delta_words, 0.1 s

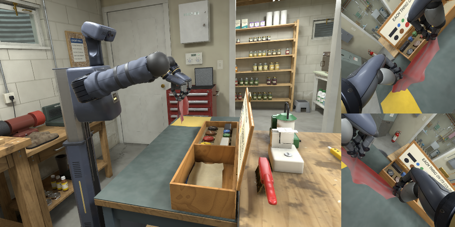R 36 209 1142, 3 100 -1, 100 -3 -9, 0, tips 15 34 124, 21 47 124, 5 50 125, -13 47 122, -27 49 109. L 73 209 1295, 3 100 -1, -81 3 59, 0, tips 16 -43 124, 22 -53 127, 3 -48 126, -12 -47 122, -28 -49 110. Base. Camera 432, -2 25 97, 100 7 0

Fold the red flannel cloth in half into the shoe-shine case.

R right 6 up 7 near 22 ccw 2 tipright 1t504535483i497481491m500490494r500500500l500500501 L right 1 up 7 near 21 ccw 2 open 1t504466481i496524489m502511494r500500500l500500500 B500500500
